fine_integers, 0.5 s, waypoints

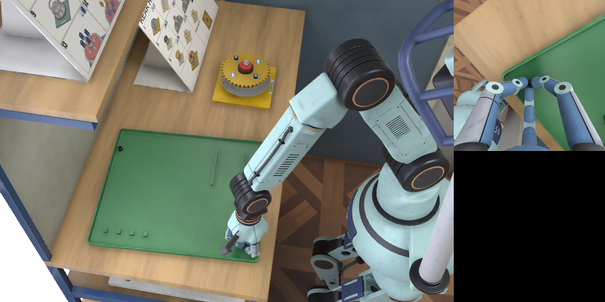R 335 178 18, -1 0 -100, 55 -83 0, 8, tips 0 -12 146, 11 6 146, -11 6 146. Base. Camera 290 795 1255, 9 -59 -81, -98 -17 1
33538,17814,1841,30071,9062,-100,849,0,-1193,14608,1091,632,14612,-1063,598,14631,0,0,0

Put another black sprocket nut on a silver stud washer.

33832,16578,3733,29597,10495,-102,0,0,-395,14216,52,60,14021,39,-58,14022,-6,8,0
